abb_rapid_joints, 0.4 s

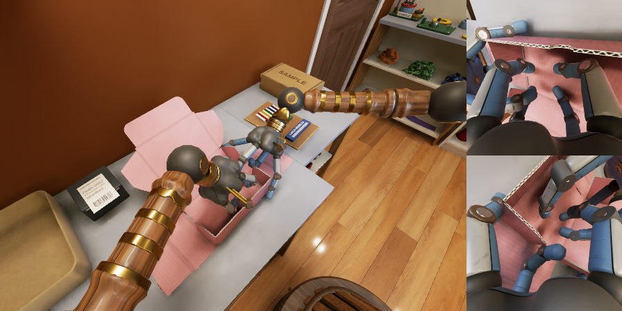R joints 61 47 -96 90 90 -63 21, 631 -94 23, -1 74 -68, 100 1 0, 195, tips 0 -102 181, 72 0 179, 2 139 161, 26 0 113. L joints 39 59 -101 96 73 -59 12, 625 -33 34, 0 -49 -87, -71 61 -34, 59, tips 0 38 179, 39 0 179, 0 -40 179, -40 1 179. Torso joints 405. Base. Camera 379 229 623, 44 -46 -77, -73 -68 -1
T_ROB_R: MoveAbsJ [60.8,46.8,-96.0,90.5,90.2,-63.4,20.7], vmax, fine, tool0;
T_ROB_R: g_MoveTo 195.4;
T_ROB_R: Set_thumb [0.0,-101.7,181.3];
T_ROB_R: Set_index [72.0,0.2,178.9];
T_ROB_R: Set_middle [1.6,139.5,160.7];
T_ROB_R: Set_ring [25.8,0.0,113.5];
T_ROB_L: MoveAbsJ [39.2,58.8,-100.6,96.5,73.3,-59.0,12.3], vmax, fine, tool0;
T_ROB_L: g_MoveTo 58.6;
T_ROB_L: Set_thumb [0.0,38.5,178.7];
T_ROB_L: Set_index [39.4,0.0,178.9];
T_ROB_L: Set_middle [0.0,-39.8,178.9];
T_ROB_L: Set_ring [-39.8,0.9,178.7];
Set_torso [405.4];
Set_base [0.0,0.0,0.0];

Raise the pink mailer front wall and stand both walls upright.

T_ROB_R: MoveAbsJ [60.4,46.7,-96.1,90.5,89.7,-63.0,21.0], vmax, fine, tool0;
T_ROB_R: g_MoveTo 194.8;
T_ROB_R: Set_thumb [0.0,-92.1,180.2];
T_ROB_R: Set_index [71.9,0.2,178.8];
T_ROB_R: Set_middle [3.2,136.3,163.1];
T_ROB_R: Set_ring [25.7,0.0,113.4];
T_ROB_L: MoveAbsJ [39.6,57.9,-101.1,96.0,72.9,-57.8,11.5], vmax, fine, tool0;
T_ROB_L: g_MoveTo 67.9;
T_ROB_L: Set_thumb [0.0,47.5,181.7];
T_ROB_L: Set_index [39.6,0.0,179.4];
T_ROB_L: Set_middle [0.0,-40.0,179.4];
T_ROB_L: Set_ring [-44.8,-0.1,180.7];
Set_torso [404.6];
Set_base [0.0,-0.1,0.0];
